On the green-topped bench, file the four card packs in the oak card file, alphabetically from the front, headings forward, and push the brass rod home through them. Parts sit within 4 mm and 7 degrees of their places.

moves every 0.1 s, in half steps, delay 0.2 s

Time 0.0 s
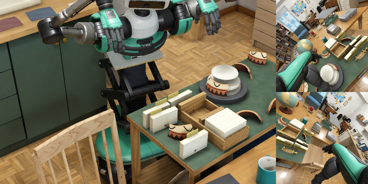C534 R476717662500600500542500409096t515488623i521606624m504606625r487607622l472604602e401724701 L567723704499600501458499591096t515512623i521394624m504394625r487393622l472396602e609713781

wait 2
Ri501500500r500489501l500498501
Ri502500500m501500500r500458494l502476507
Rm502500500r502436467l506446496
Rm502500500r503448447l507438468
Ri501500500r502475456l504461454
Rl502488462
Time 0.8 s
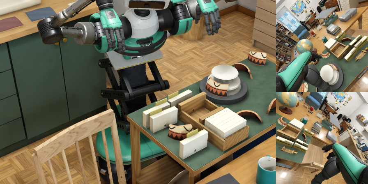C534 R476717662500600500542500409096t515488623i523605624m505606625r488564615l474579609e401724701 L567723704499600501458499591096t515512623i521394624m504394625r487393622l472396602e609713781

hold
Rr500501495l501500494
Rr500500498l500500498 B502495504
Rr500500498 B506483513
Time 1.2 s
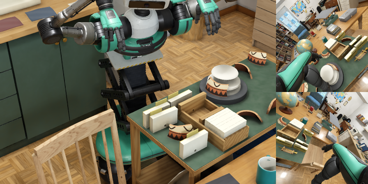C534 R476717662500600500542500409096t515488623i524605624m506606625r490539571l479539562e401724701 L567723704499600501458499591096t515512623i521394624m504394625r487393622l472396602e609713781

Rr500500498 B512468524
Rr500500498 B517456533
R491504491 L491500491 B520451537
Rr500501499 B519453536
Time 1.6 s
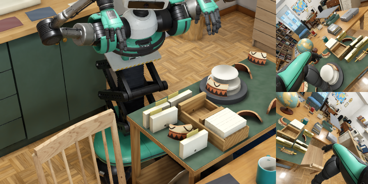C534 R476717659500600499545499411096t515488623i524605624m506606625r490540568l478539560e400724693 L566723703499600500455499589096t515512623i521394624m504394625r487393622l472396602e605713781

B515462529
B509476519
hold
hold
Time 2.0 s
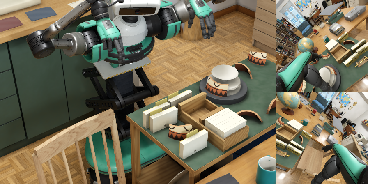C534 R475718641501600500553500415096t515488623i524605624m506606625r490540566l478539560e396724671 L560723694499600501447499585096t515512623i521394624m504394625r487393622l472396602e593713777

hold
hold
hold
hold
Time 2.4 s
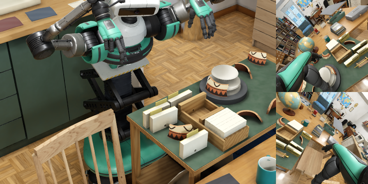C534 R476717641500600500555499416096t515488623i524605624m506606625r490540566l478539560e396723667 L560723695499600501446499584096t515512623i521394624m504394625r487393622l472396602e591713777

hold
hold
R517512509t500505501i500492501m500495500
R535528514500498500500t500510501i500486501m500489500e517508485
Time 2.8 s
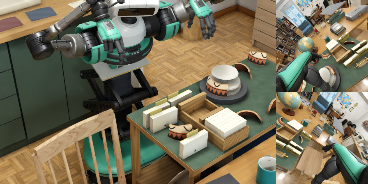C534 R475717640500600500554500416096t515488623i524605624m506606625r490540566l478539560e396724667 L560723694499600501446499584096t515512623i521394624m504394625r487393622l472396602e591713777

R558546522t500511501i500486501m500488500e525506480
R572556527500496500500t500513500i500489500m500488500e529500482
R581560532500496500500t500512500i500489500m500488500
R583564534500496500500t500513500i500489500m500488500
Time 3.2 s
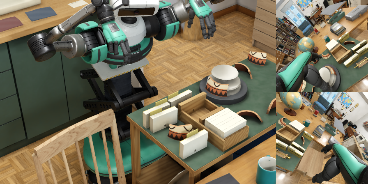C534 R482722643500600500555500417083t515497624i524592626m506597625r490540566l478539560e399725665 L560723694499600501446499584096t515512623i521394624m504394625r487393622l472396602e591713777

R583562534500496500500t500514500i500489500m500488500
R583564532500496500500t500512500i500488500m500488500
R583564532500496500500t500510500i500493500m500488500e553488484
R585564532500496498500t500508500i500494500m500495500
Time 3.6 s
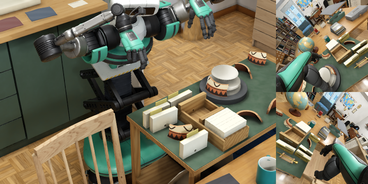C534 R498735649500600500557500418054t515512624i524579626m506582625r490540566l478539560e407723661 L560723694499600501446499584096t515512623i521394624m504394625r487393622l472396602e591713777

R583562534500494498500t500502500i500497500m500495500
R583562534t500503500
R583564532500496498500i500498500
R583564532500496498500t500507499i500496499m500496499r500500498l501500498
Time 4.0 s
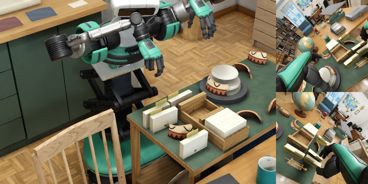C534 R515748655500600500560500420035t515522624i524571626m506572625r490540566l478539560e419721658 L560723694499600501446499584096t515512623i521394624m504394625r487393622l472396602e591713777

R572568529500496500500t500501500i500499500m500499500r500499500l501500500e568502493
R558570522i500501500r500500501
R533562514500498498500r500500501l500500501
R512548505t500499500
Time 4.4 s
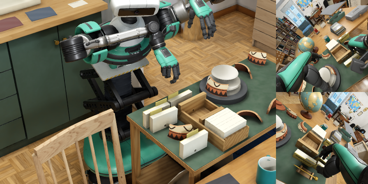C534 R532761661499600500562500422027t515526624i524567625m506568625r490540565l479539559e434721655 L560723694499600501446499584096t515512623i521394624m504394625r487393622l472396602e591713777

R502524502
R500510500
hold
hold
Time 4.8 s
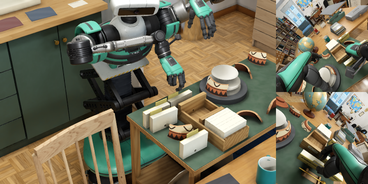C534 R536771663500600500563500422030t515524624i524569626m506569625r490540566l479539560e439724654 L560723694499600501446499584096t515512623i521394624m504394625r487393622l472396602e591713777

hold
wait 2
R498496498
hold
hold
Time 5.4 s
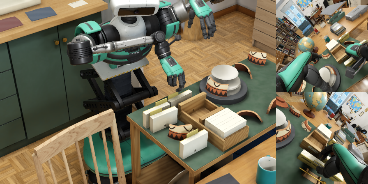C534 R536772663500600500563500422030t515524624i524569626m506569625r490540566l479539560e439724654 L560723694499600501446499584096t515512623i521394624m504394625r487393622l472396602e591713777

hold
R500518500t500503500i500497500m500497500
R502534500t500505500i500495500m500495500
R502540500i500495500
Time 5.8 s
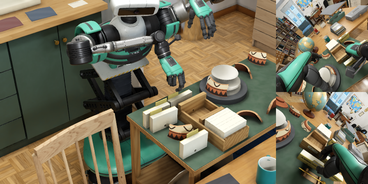C534 R536771663500600500563500422030t515524624i524569626m506569625r490540566l479539560e438724654 L560723694499600501446499584096t515512623i521394624m504394625r487393622l472396602e591713777

R500532502t500504500i500494500m500495500
R500520502t500504500i500494500m500495500
R500508500i500494500m500495500
Rt500504500i500494500m500495500
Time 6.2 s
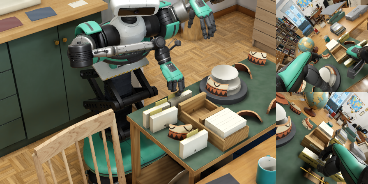C534 R536779663500600500563500422019t515530624i524563626m506563625r490540566l479539560e439727653 L560723694499600501446499584096t515512623i521394624m504394625r487393622l472396602e591713777

Rt500504500i500494500m500495500
Rt500504500i500494500m500495500
Rt500504500i500494500m500495500
Rt500504500m500495500
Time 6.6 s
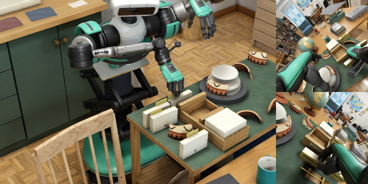C534 R537779663500600500563500422007t515534624i524556626m506557626r490540566l479539560e439727653 L560723694499600501446499584096t515512623i521394624m504394625r487393622l472396602e591713777

Rt500504500i500497499
Rt500503499i499496498m500499499
Rt501509496i498493497m500497497r500500498l500500498
Rt501515494i497491497m500494496r500500497l501500497
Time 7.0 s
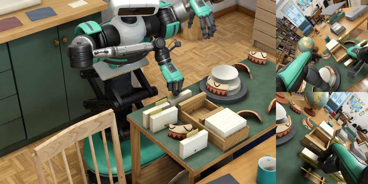C534 R537779663500600500563500422001t515536625i524552626m506552626r490540566l479539560e439727653 L560723694499600501446499584096t515512623i521394624m504394625r487393622l472396602e591713777

R500494502t502517494i497490497m500493496
R500476502r500500497l501501497
R500452500i498490496r500500497
R498424500l500500498
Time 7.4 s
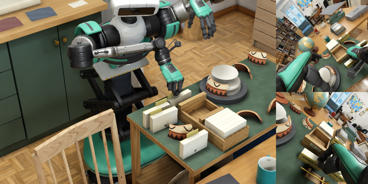C534 R537779663500600500563500422000t515538624i523551626m507552625r490540563l479539557e439727653 L560723694499600501446499584096t515512623i521394624m504394625r487393622l472396602e591713777

R500402500r500500497l500500498e497462516
R506392496e501460518
R517400489i497492497r500501497l500501498e511462519
R542432467
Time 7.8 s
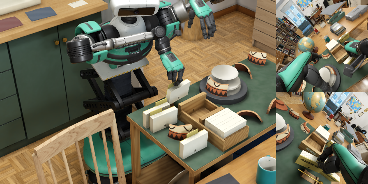C534 R537763663500600500563500422000t515538624i524550626m507552625r490540560l479540554e439722655 L560723694499600501446499584096t515512623i521394624m504394625r487393622l472396602e591713777

R566468447498500498500
R580494436498502498500i497490496m498492496r500501498l500501498
R576502440498502496500
R555512458
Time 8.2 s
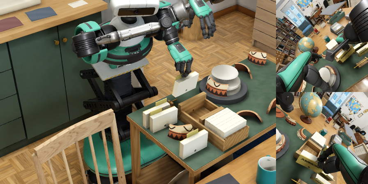C534 R546751655501600499563499422000t515539624i524551626m507552625r490541558l478541553e445718658 L560723694499600501446499584096t515512623i521394624m504394625r487393622l472396602e591713777

R532520476r499502499
R511518489498502498500
Ri498491496m500493497
hold
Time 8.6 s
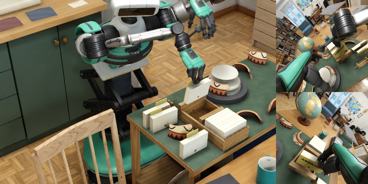C534 R556754647501600499562499422000t515538624i524551626m505552625r490542556l478542551e455720658 L560723694499600501446499584096t515512623i521394624m504394625r487393622l472396602e591713777

hold
R504500502496506500500
R508504501494512502500
R508518501
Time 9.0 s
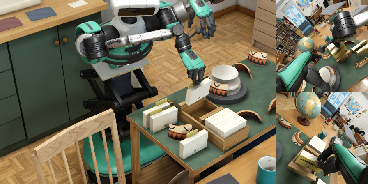C534 R556755647502600498562498421000t515538624i525550625m506552625r490543556l478542551e455720658 L560723694499600501446499584096t515512623i521394624m504394625r487393622l472396602e591713777

R504532502
R500540502498500502500
R500538502
R502530502
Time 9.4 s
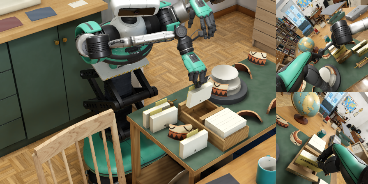C534 R557759647500600496558496418000t515538624i525550625m506552625r490543556l478542551e457721659 L560723694499600501446499584096t515512623i521394624m504394625r487393622l472396602e591713777

R502520504
R504510506
R507506508
R502508504504500496500
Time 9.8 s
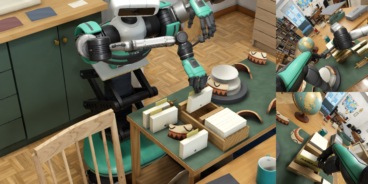C534 R558765647499600495558496418000t515538624i525550625m506552625r490543556l478542551e458723658 L560723694499600501446499584096t515512623i521394624m504394625r487393622l472396602e591713777

R494514498507502491500
R486522497507502491500
R480526501505500492500
R482530507504500496500t504516494m500492495
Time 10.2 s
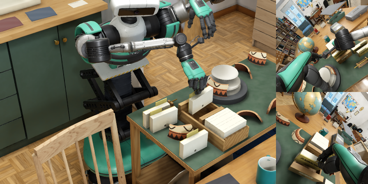C534 R558767648503600498557497418000t515538624i525550625m506552626r490543556l478542551e457724657 L560723694499600501446499584096t515512623i521394624m504394625r487393622l472396602e591713777

R489532511
R497534512
R501534512
R503532514t504516494m499493497e502506498
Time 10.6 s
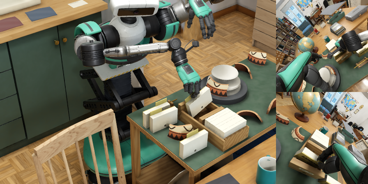C534 R554772648506600500556496417000t513538624i525550625m506552625r490543556l478542551e452726655 L559723694499600501446499584096t515512623i521394624m504394625r487393622l472396602e591713777

R505526516e504502498
R505524514e506502502
R507524512e508504499
hold
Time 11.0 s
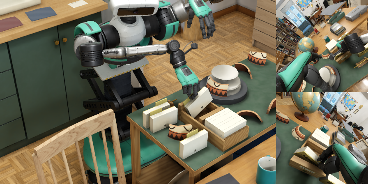C534 R553774648507600499556495417000t512536624i524548624m506549624r490543556l478542551e451727654 L559723694499600501446499584096t515512623i521394624m504394625r487393622l472396602e591713777

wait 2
R504510506500498504500
R504496502498500502500
R508484499494500504500
R510472497493500509500
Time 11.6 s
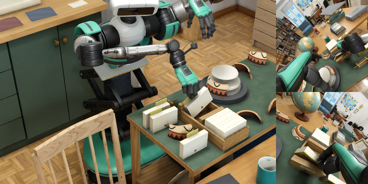C534 R553774649507600500556496417000t512536624i524548625m506549624r490543556l478542551e451727655 L559723694499600501446499584096t515512623i521394624m504394625r487393622l472396602e591713777

R510470497489500513500
R508472495489500515500
R508478497487500515500t503516495i496492497m499493496
R510484497487500515500
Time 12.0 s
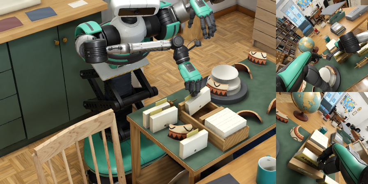C534 R555769648501600494556495417000t513537624i525549625m506551625r490543556l478542551e454724656 L560723694499600501446499584096t515512623i521394624m504394625r487393622l472396602e591713777

R510488499487500515500
R508492501487500515500
R506494502487500513500
R506496504489500511500
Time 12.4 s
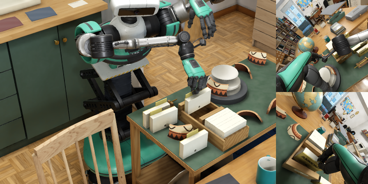C534 R556766647490598486556494418000t512537624i523549625m505550624r490543556l478542551e460721660 L560723694499600501446499584096t515512623i521394624m504394625r487393622l472396602e591713777

R504498502493500509500
hold
R500498500500500500500
hold
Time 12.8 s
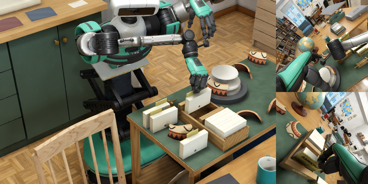C534 R557766647483596480557493418000t512537624i522549625m505551625r490543556l478542551e465719663 L560723694499600501446499584096t515512623i521394624m504394625r487393622l472396602e591713777

hold
R498502498502500498500
R496504496506500496500
R498510496504500498500
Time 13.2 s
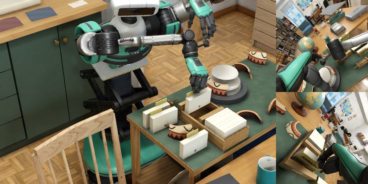C534 R557766647483597480557493418000t512537624i522549625m505551625r490543556l478542551e465719663 L560723694499600501446499584096t515512623i521394624m504394625r487393622l472396602e591713777

R500514500500498502500
R501520508498498506500
R499522514497500508500t503515495
R497524516497500508500
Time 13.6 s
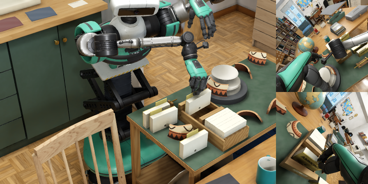C534 R557768646484597481557494418000t512537624i522549625m505551625r490543556l478542551e465720662 L560723694499600501446499584096t515512623i521394624m504394625r487393622l472396602e591713777

R495524514
R493524511500500502500
R494522506
R496518506
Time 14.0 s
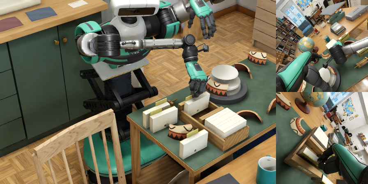C534 R556773649480596480558495418000t512537624i522549625m505551625r490543556l478542551e467721663 L560723694499600501446499584096t515512623i521394624m504394625r487393622l472396602e591713777

R496514506
hold
Rt502515495
hold
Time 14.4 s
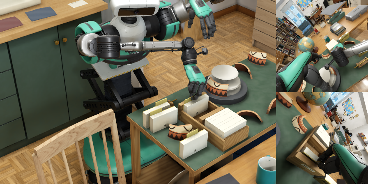C534 R555777650480596480557495418000t512537624i522549625m505550624r490543556l478542551e467723662 L560723694499600501446499584096t515512623i521394624m504394625r487393622l472396602e591713777

hold
Rt501508498i499495498m500496498
R500500500t501500500i500501500m500500501
R500494500t500499500m500501500
R500484500t500499500i500502500m500502500
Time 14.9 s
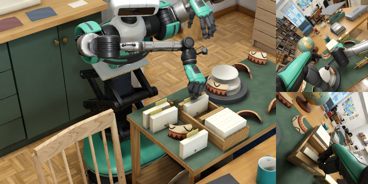C534 R555777650479596480557495418000t511536624i522549625m505550624r490543556l478542551e467723662 L560723694499600501446499584096t515512623i521394624m504394625r487393622l472396602e591713777

R496460498t500499499i500502500m500503499
R484440497502500498500t500498500i500503500m500503500
R445450494509500491500t502492500i500513501m500510501r500498504l500499503
R409476489515500487500t502487500i501520501m500515501r500499503
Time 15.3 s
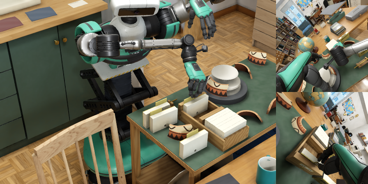C534 R555772650480596480558496418003t511534624i522551625m505553624r490543556l478542551e466721662 L560723694499600501446499584096t515512623i521394624m504394625r487393622l472396602e591713777

R385494484517500483500t503491500i501514500m501513500r500498507l501498506e361506460
R381500485519500483500t502496500i501507499m501508500r500500504
R383504486519500483500r500500504l500500503
R393506488517500485500r500500502l500500502
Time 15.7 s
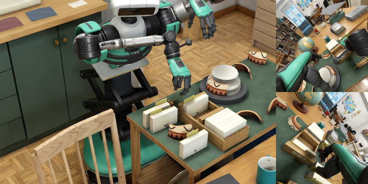C534 R537767648489599489557497418030t514523624i523569626m505567625r490541561l478540555e447720657 L560723694499600501446499584096t515512623i521394624m504394625r487393622l472396602e591713777

R421518492513500489500r500500502
R454526495r500500502l501499502
R482522499504500500500r500500502l501500501
R496508500502500500500r500499501l501500501
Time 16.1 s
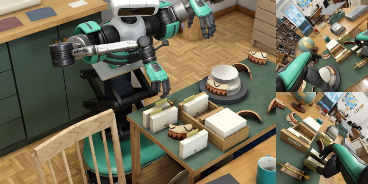C534 R519769647500600499557499418031t515524624i524569625m506569625r490541564l478539558e421727655 L560723694499600501446499584096t515512623i521394624m504394625r487393622l472396602e591713777

hold
Rr500499501
hold
R500510500t500505500i500496500m500495500
R502526500
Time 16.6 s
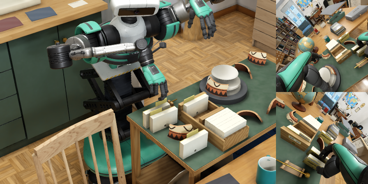C534 R518771647500600500557500418031t515524624i524569625m506569625r490540566l479539559e418729655 L560723694499600501446499584096t515512623i521394624m504394625r487393622l472396602e591713777

R502536500t500505500i500496500
R502536500t500505500i500496500m500495500
R500526500t500504500i500496500m500495500
R500512500t500504500i500496500m500495500
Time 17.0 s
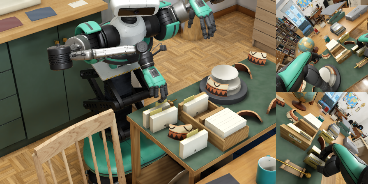C534 R518775647500600500557500418022t515528624i524565625m506564625r490540566l479539560e418730654 L560723694499600501446499584096t515512623i521394624m504394625r487393622l472396602e591713777

Rt500504500i500495500m500495500
Rt500504500i500496500m500495500
Rt500504500i500495500m500495500
Rt500505500i500495500m500495500
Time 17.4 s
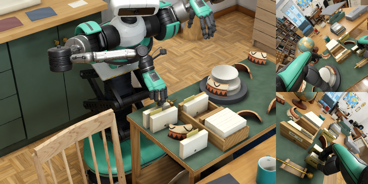C534 R518779646500600500557500418012t515533624i524560625m506559625r490540566l479539560e418732654 L560723694499600501446499584096t515512623i521394624m504394625r487393622l472396602e591713777

Rt500505500i500495500m500495500
Rt500505500i500495500
Rt500503499i500499500m500498499
Rt501510496i499497498m500496497r500501498l500500498
